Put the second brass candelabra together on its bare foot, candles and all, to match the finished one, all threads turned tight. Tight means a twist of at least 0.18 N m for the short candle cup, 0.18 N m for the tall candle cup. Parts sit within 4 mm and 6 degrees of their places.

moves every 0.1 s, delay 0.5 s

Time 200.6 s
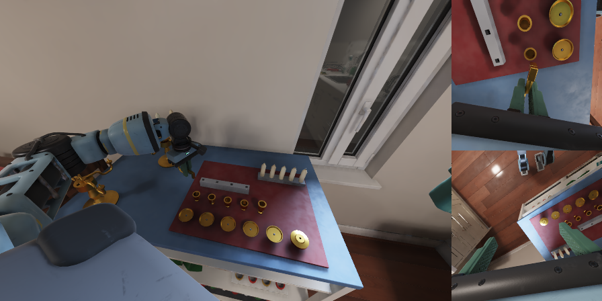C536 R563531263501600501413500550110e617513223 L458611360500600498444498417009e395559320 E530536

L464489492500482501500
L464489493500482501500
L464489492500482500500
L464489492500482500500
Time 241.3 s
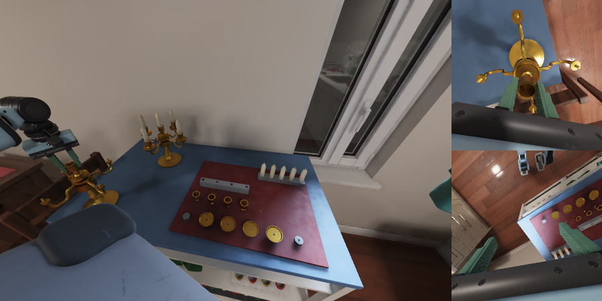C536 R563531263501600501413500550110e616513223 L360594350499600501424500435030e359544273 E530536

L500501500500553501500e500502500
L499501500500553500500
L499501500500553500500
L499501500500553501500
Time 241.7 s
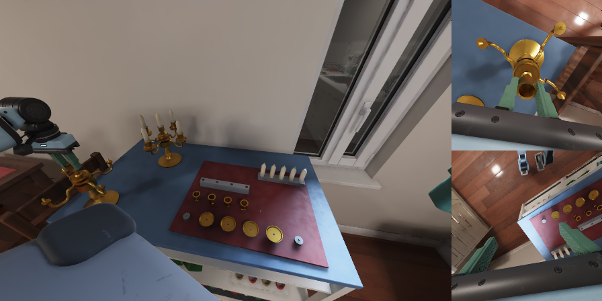C536 R563531263501600501413500550110e617513223 L360595351500600501400500509030e359545273 E530536

L500501500500553501500e500501501
L499501500499553501500
L499501500499553501500
L499501500500553500500e499502499
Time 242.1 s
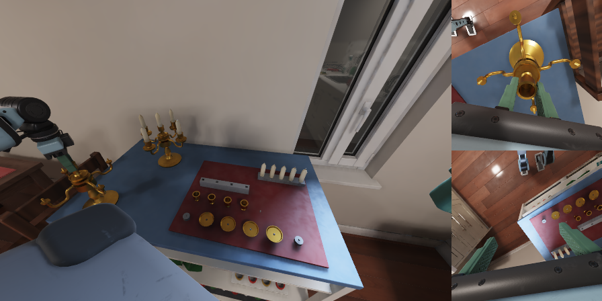C536 R563531263501600501413500550110e616513223 L360594350500600501438499578030e359544273 E530536

L499501500500553500500
L500501500499553501500
L500501500499554501500
L500501500499550500500e501502502
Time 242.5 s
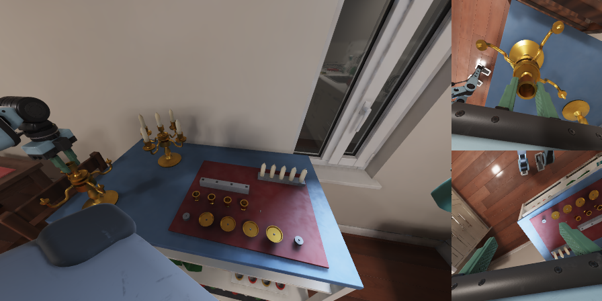C536 R562530263501600501413500550110e616512223 L360594350499600501513499599030e359544273 E530536

L499501500500531500500
hold
hold
L500501500500500501500
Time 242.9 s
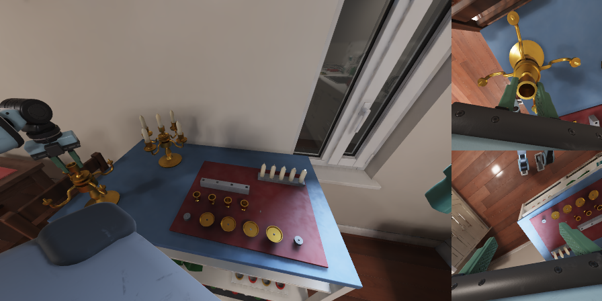C536 R563532264500600501413500550110e617513223 L360595351500600501580500560030e360545273 E530536

hold
hold
L500500500500500500500
hold
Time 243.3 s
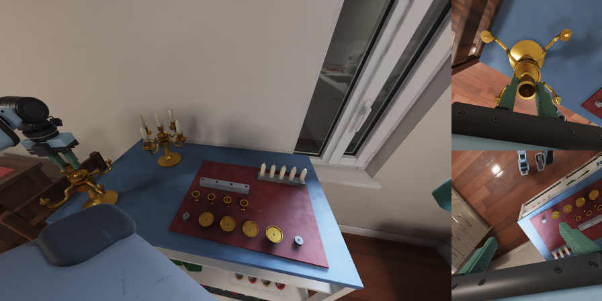C536 R562530263501600501413500550110e616512223 L359594350500600501599500516030e359544272 E530536

hold
hold
L500500500500500500512
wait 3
L500500500500498500500
L500501500500481500500
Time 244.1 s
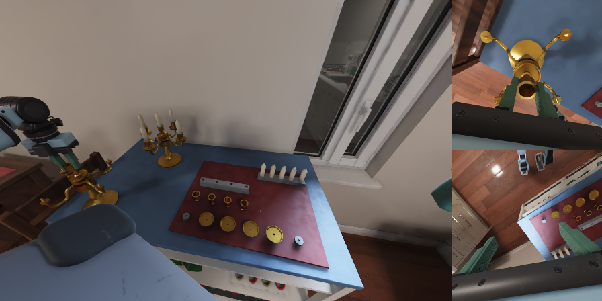C536 R562530263501600501413500550110e616512223 L360594350500600501599500516030e359544272 E530536

L500501501500460500500
L500501501500449500500
L500501500500446500500e500501500
L500500500500446500500
L500500500500446500500
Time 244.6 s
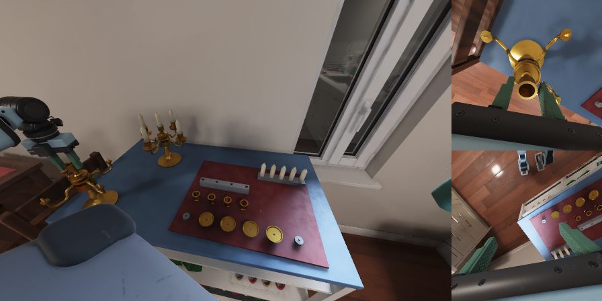C536 R562530263501600501413500550110e616512223 L360594350500600501599500517042e359544272 E530536

L500500500500446500500e500501500
L500500500500446500500
L500500500500446500500
L500500500500445500500
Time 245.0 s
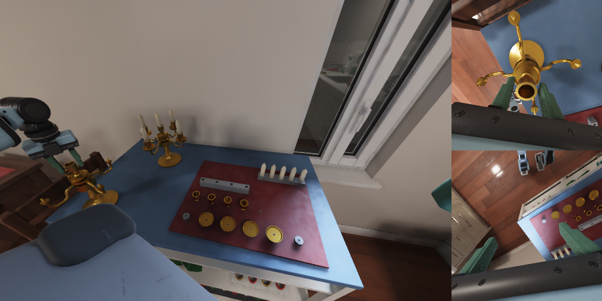C536 R562530263501600501413500550110e616512223 L359595350500600501565500576042e359544273 E530536

L500500500500445500500e500501500
L500500500500446500500
L500500500500446500500
L500500500500446500500e500501500
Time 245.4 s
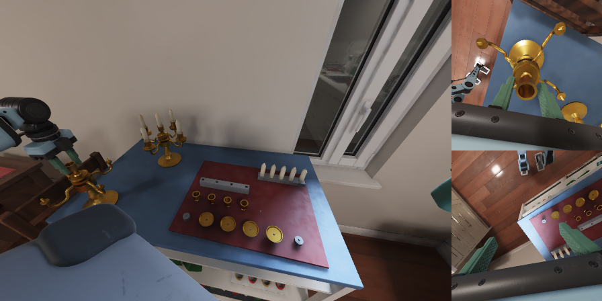C536 R562530263501600501413500550110e616512223 L360595350500600501489499599042e359544273 E530536

L500500500501446500500
L500500500501446500500
L500500500500446500500
L500500500500446500500e500502500
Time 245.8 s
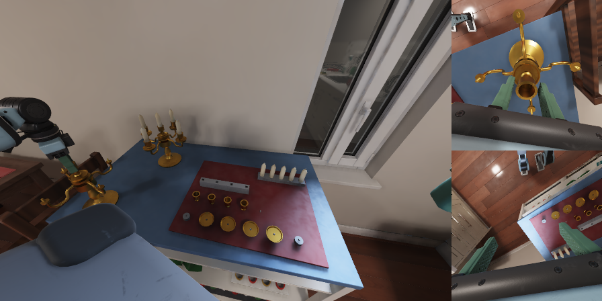C536 R562531263501600501413500550110e616513223 L360595350500600501419499559042e360544273 E530536

L500500501500446500500
L500500501500445500500
L500500500500446500500
L500500500501446500500e500501499
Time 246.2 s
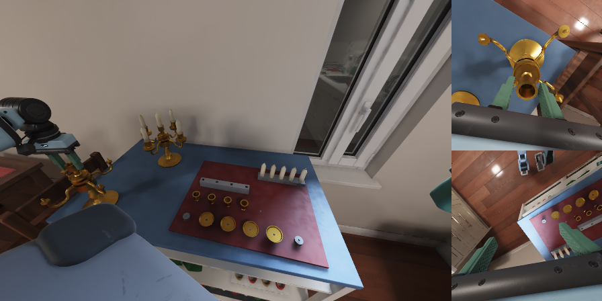C536 R563531263501600501413500550110e616513223 L360595350499600501402500481042e360544273 E530536

L500500500501446500500
L500500500501446500500
L500499500500445500500
L500500500500445500500e500501500
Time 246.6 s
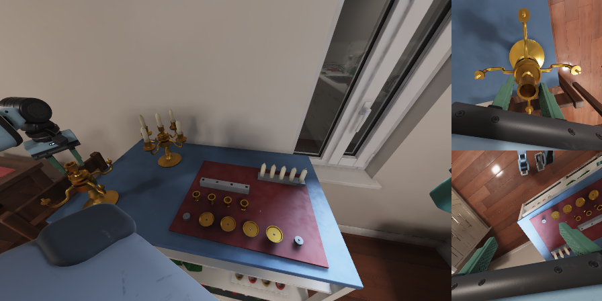C536 R563531263501600501413500550110e616513223 L360595351499600500447500415042e360544273 E530536

L500500500501446500500
L500500500501448500500
L500500500500464500500
L500500500500485500500
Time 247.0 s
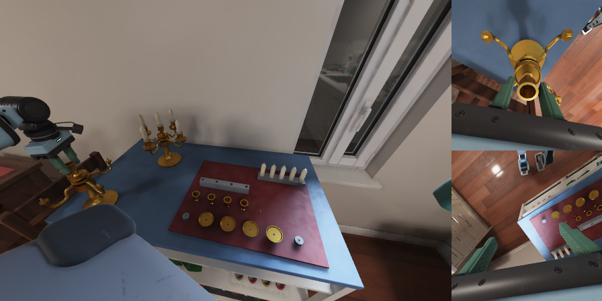C536 R562530263501600501413500550110e616512222 L359594350499600501526501404042e360543273 E530536

hold
L500500500500501500460
L500500500500501500460
L500500500500500500464
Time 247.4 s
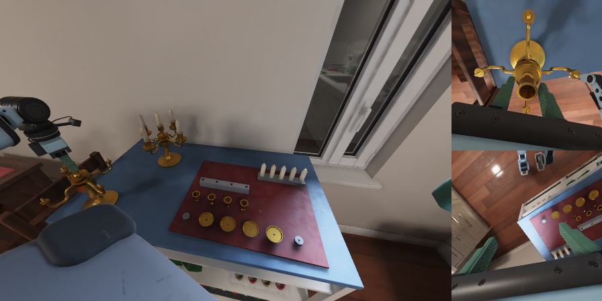C536 R562530263501600501413500550110e616512223 L359594350499600501588501453042e360542273 E530536

hold
L499500500500502500500
L499500500500519500500
L499500500500540500500e500503501
